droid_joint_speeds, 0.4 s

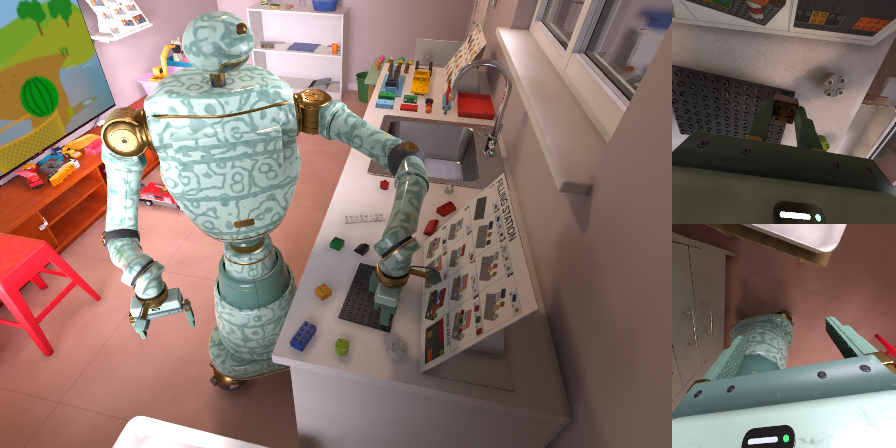R joints 10 21 -15 117 142 149 143, 362 -241 335, 0 0 -100, 0 -100 0, 110. L joints 88 38 -87 71 116 -103 120, 580 275 479, 1 0 -100, 81 -59 1, 31. Torso joints 349. Base. Camera 1058 -5 1196, -73 23 -64, 29 96 1

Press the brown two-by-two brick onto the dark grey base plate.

[0.00, 0.00, 0.00, 0.00, 0.00, 0.00, 0.00, 0.00, -0.07, -0.01, 0.00, -0.03, -0.07, 0.08, -0.05, 1.00, 0.000, 0.000, 0.000, 0.000]
